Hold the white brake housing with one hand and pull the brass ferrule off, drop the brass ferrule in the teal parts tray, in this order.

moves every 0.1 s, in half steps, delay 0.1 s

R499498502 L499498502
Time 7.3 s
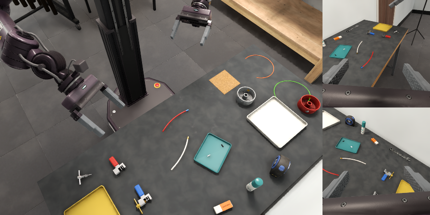C559 R462640324569558456469468410110e362608408 L519653415464537414410510542110e571574523

R499502502
R499510502e500510500 L499498502e504500497
R499518502e500520500 Le507500495
R499524502e500528500 Le510500494
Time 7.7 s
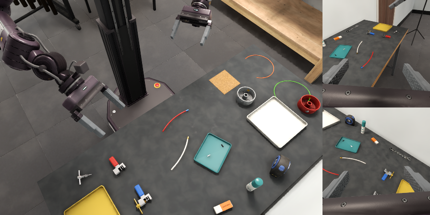C559 R462642324569558456469468410110e362608408 L519653415464537414410510542110e571574522

R497528501e500532500 Le511498492
R497532501e498534499 Le512498490
R499532502e498534499 Le510498489
R499528502e500530500 Le507498490
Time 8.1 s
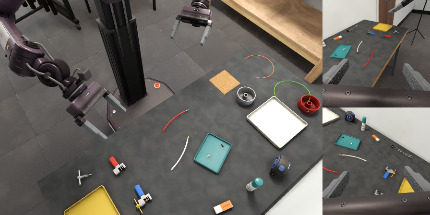C559 R462649324569558456469468410110e362617408 L519653415464537415410509542110e574573520

R499522502e500524500 Le506500492
R498514504e498516499 L499502502e503502495
hold
R499500502
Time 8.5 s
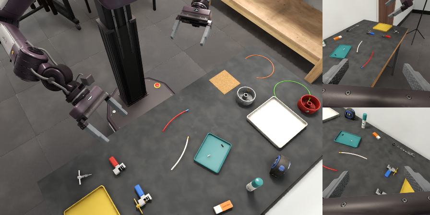C559 R462653325569558456469468410110e362621408 L519653415464537414410510542110e575573519

L499498502
hold
hold
R510506503496490500460 L498510472502498501460
R522512504490480502460 L499522439504496500460
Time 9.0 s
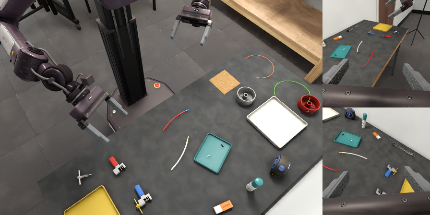C559 R463653325569557456470468410110e362621408 L519653415464537415410509542110e575573519

R529516505488474503460 L502528419506492501460
R533516505486472502500 L503532408509492500500
R534518508486470502460 L503534403509492500460
R534518508485470504460 L503534403509492500460
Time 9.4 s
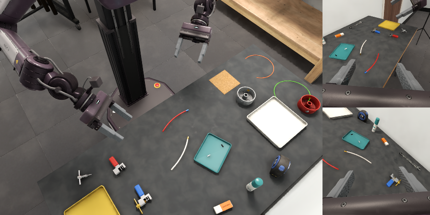C559 R470657325576555465489458410082e362621402 L520660395468541415408507538075e569599521

R534518508485470504460 L500534404509492500463
R534518508486470502460e503482444 L500532404508492502500
R534518508486468502460e492446416 L500534404508492502500
R533518510488468503471e492420398 L499534406509492500500
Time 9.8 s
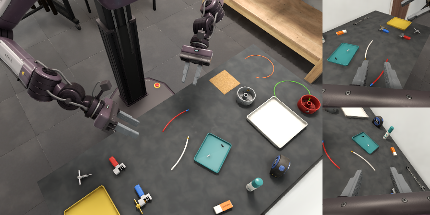C559 R478661327582553478511448415048e363619391 L520668373473546416405503532031e561624507

R530516508488472503500e503420403 L499532415507492499500
R527514509488476503500e514432418 L503530426506492501500
R522512511490480502500e523446431 L502528441506494501500
R516508508493484501500e520460450 L501524461
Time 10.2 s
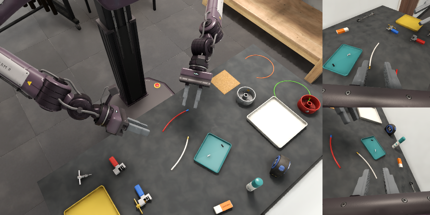C559 R485666328584554490529441425026e364602371 L521675353478551417404501527031e555636488

R511504505493488501500e518472464 L501524471502498501500
R510506507495490502500e519480469 L501522476502496501500
R512506508495490502500e521480470 L501522476
R511506505495488502500e521478470 L501524476503498499500
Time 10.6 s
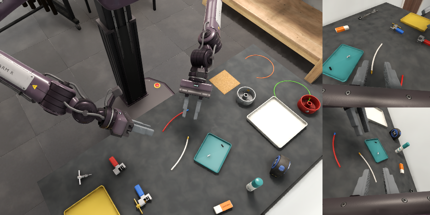C559 R488667329584555496537438431026e368594362 L521681346479552417403501525031e552639479

R511508505496488500500e523482471 L500526478
R511508505496490500500e525484472 L500528482500498500500
R511506505495490502500e525478472 L500532487500498500500
R513506506495490502500e530480470 L500532487
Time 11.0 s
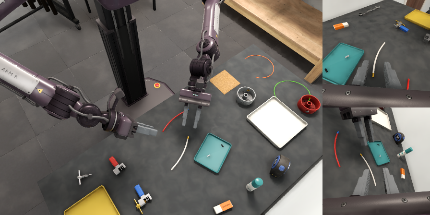C559 R490669329584555501543436436026e372590355 L520687341480553418403500524031e549641474

R513506506495488502500e532482471 L500530487502498501500
R513508506494486504500e535478470 L500532487
R517512506492482503500e546476465 L499538488
R516510503490484502500e547478467 L500534496
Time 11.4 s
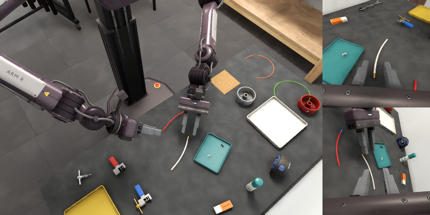C559 R493671330582556506550434444026e379585349 L520695337481554418403500523031e546642469

R508504502495492502500 L500516500
R500500504
hold
hold
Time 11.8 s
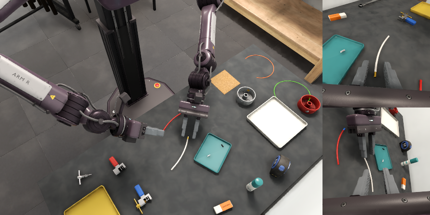C559 R495672330582557509553432449026e384581346 L520699336481554418403500523031e545642467

hold
hold
R503498504 L503498504
R502498505
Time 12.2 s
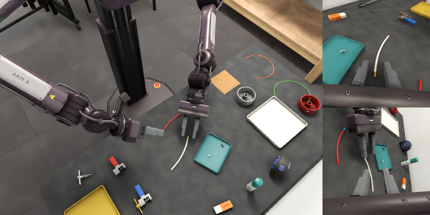C559 R495672330582557509553432449026e384582346 L520699336481554418403500523031e545642467

hold
hold
hold
L500506504500500500489
L500514504
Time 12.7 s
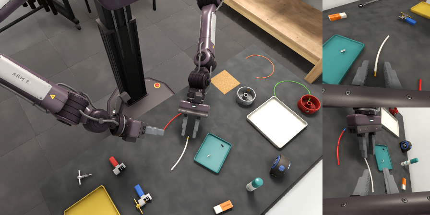C559 R495672330582557509553432449026e384582346 L520699337481554418403500523031e545642467

L499520502
L501522503
L501516503
L500510504
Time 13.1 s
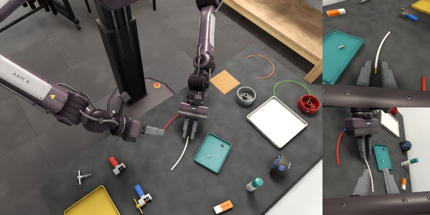C559 R495672330582557509553432449026e384582346 L520703337481554418403500523020e544642466

L498504504
hold
hold
L500502504501500498480
hold
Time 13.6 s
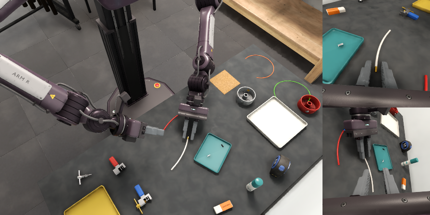C559 R495672330582557509553432449026e384582346 L520704337481554418403500523020e543643466

hold
hold
hold
hold
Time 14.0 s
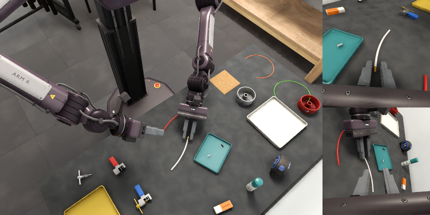C559 R495672330582557509553432449026e384582346 L520704337481554418403500523009e543643466

hold
L504502502
L504500502
R505500503 L504492502500500500500
R510504503 L502478501500502500500
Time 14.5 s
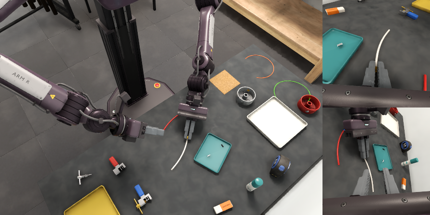C559 R495672330582557509553432449026e384582346 L520704337481554418403501523005e543643466

R518510504 L499454502500510500500
R525516508 L498440504500516500500
R532520507 L498442504499524502500
R535522506498500499500 L496450503499530502500
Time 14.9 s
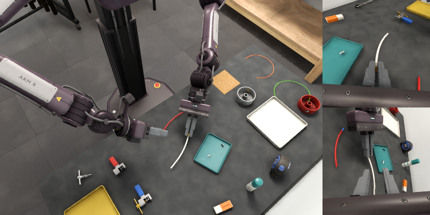C559 R499675330581557510553432449026e388583344 L520696337476555420404501529005e548640467

R533522505 L498460504500532500500
R530518506 L497470505500532500500
R524514505 L498476508500532500500
R517510506 L498478508500532500500
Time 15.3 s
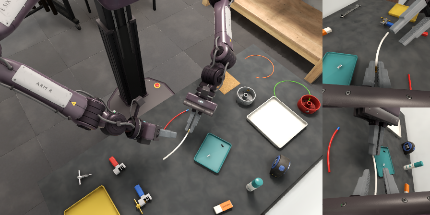C559 R506680331582557510553432450026e396587341 L520687337458554427414500550005e556635462

R511506505 L499484506500528500500
R507502504 L497488505500522500500
R504500502 L500492504500512500500e498492477
Le495500487
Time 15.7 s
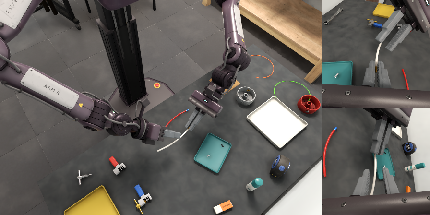C559 R509682331582557509553432450026e399589340 L519684338443555438427501568005e559629455

hold
L498498504500500500500
hold
hold
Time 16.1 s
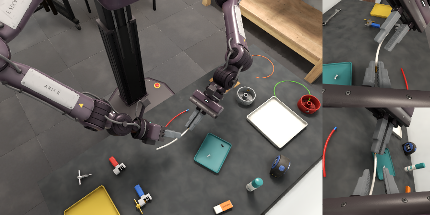C559 R509682332582557509553432450026e399589340 L519684338443555439427500569005e559629455

hold
L499500502
hold
hold
hold
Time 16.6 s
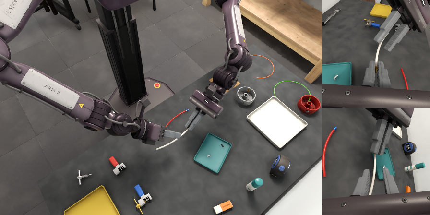C559 R509682331582557509553432450026e399589340 L519684338443555439427500569005e559629454

R509508504506504501500
R519516507513510502500
R521516508513510502500
R517512506510508503500
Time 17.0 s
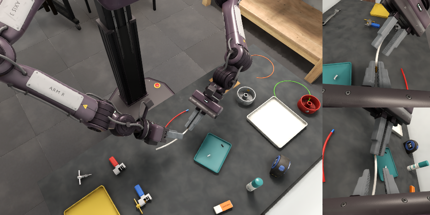C559 R512685332582557509551436443026e401591340 L519684338443555439427500569005e559629454

hold
hold
R499498502
R501498503500500500474
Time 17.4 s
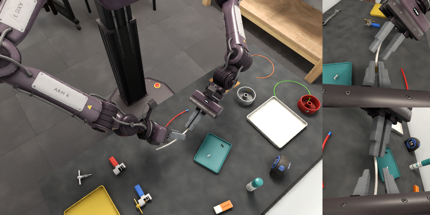C559 R513686333581557509550438440026e403592340 L519684338443555439427500569005e559629454

R501498503
hold
hold
hold
hold
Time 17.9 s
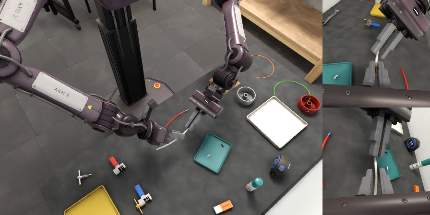C559 R514686332581557509550438440006e403592340 L519684338443555439427500569005e559629454

hold
L502498505
L505498509
L508498511
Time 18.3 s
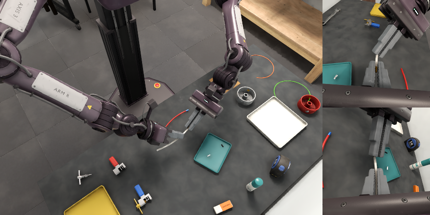C559 R514686332581557509550438440004e403592340 L519684338443555439427500569005e559629455

L511498514
L514500516
L517500520
L519500520
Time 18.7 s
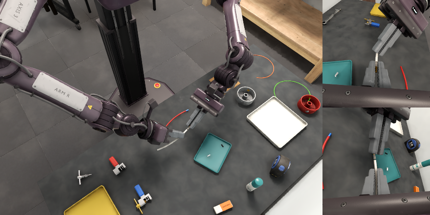C559 R514686333582557510550438440004e404592340 L521684340442554439427500569005e560629456

L519496520
R496500500507506504500 L517478515
R496502500515514505500 L522458506500498500500
R495506502521520508500 L543452481499490502500
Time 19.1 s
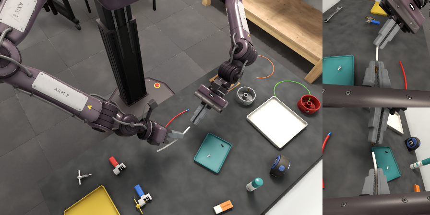C559 R513686332581558509550440437004e403592340 L525682344443555439427500569005e562628460

R495506502524522510500 L558460455499482502500
R495508502524522510500 L563488435497478501500
R495510502524522510500 L559520424497478501500
R493512501526522510500 L544556437497480501500
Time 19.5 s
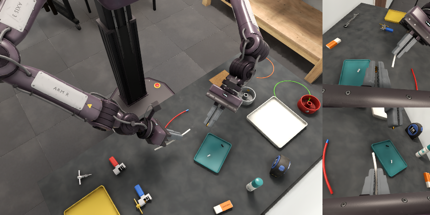C559 R512688332578562507542456421004e402593340 L536675335450554432420500560005e564625456

R493514501526522510500 L531580455500484500500
R494514504524522510500 L518590477500490500500
R494518504524522510500 L509584491e465490443
R493524501524522510500 L504564502e472488453
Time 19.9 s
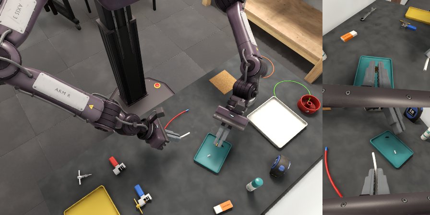C559 R511691332574567506530476407004e403594340 L544691323457553427414499550005e557625443

R495530502523522511500 L503536504e476490466
R496538505520518510500 L500518504e484492479
R496544503516514508500 Le491494487
R496536503509508504500
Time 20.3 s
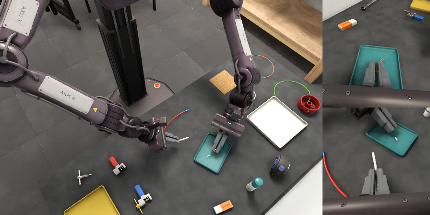C559 R510698332570571507515495401004e405598341 L544701323457553426413500550005e553623436

R499522502
R498510504500500500500
hold
hold
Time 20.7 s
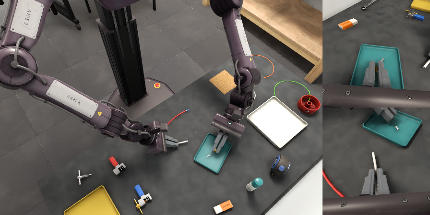C559 R509704332569572508512500401004e408601341 L545701323457553426413500550005e553623436

hold
hold
L497496505
hold
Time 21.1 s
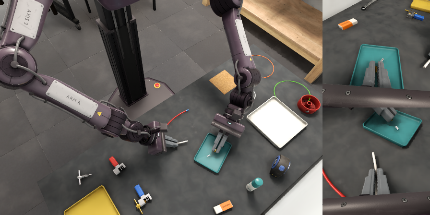C559 R509704332569572508512500401004e408601341 L545701323457553426413500550005e553623436

L499496506
hold
hold
R499498502500500500515 L500496504498500499514
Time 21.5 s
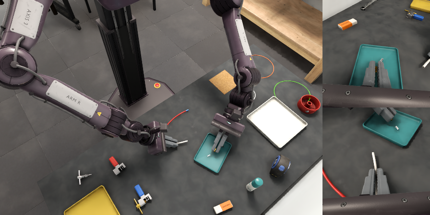C559 R509704332569572508512500401004e408601341 L544701323457553426413500550005e553624437

R499498502500500500513 L498496504498500499513
L498498504
hold
hold
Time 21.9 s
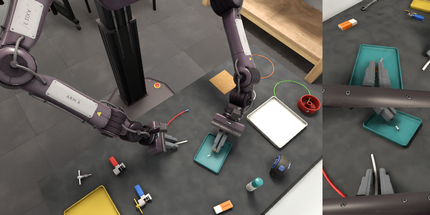C559 R509704332569572508512500401019e408601341 L544701323458552426413500550010e553624437

hold
R500496504 L500494504
R498482504 L499480506
R495466502 L502464510
